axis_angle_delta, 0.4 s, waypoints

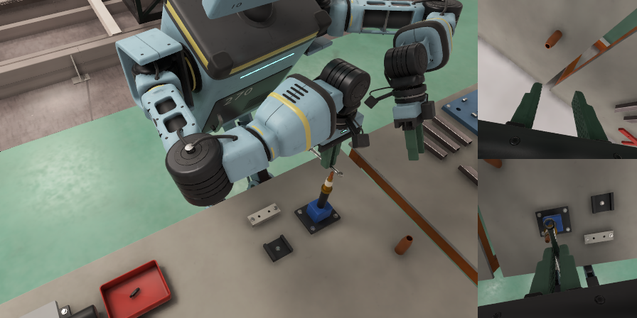R 427 -33 1060, 10 -1 -99, -7 -100 0, 8. L 526 155 1057, 61 -15 -78, -20 92 -33, 41. Base. Camera 713 -511 1691, -50 39 -77, 60 80 2

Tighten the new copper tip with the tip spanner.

right position: -1.7 3.3 -1.9; rotation: -0.04 0.98 0.18 5.8; gripper: 0.0
left position: 1.6 3.4 0.2; rotation: -0.68 -0.29 0.67 17.3; gripper: 4.5
base: 0.0 0.0 0.0
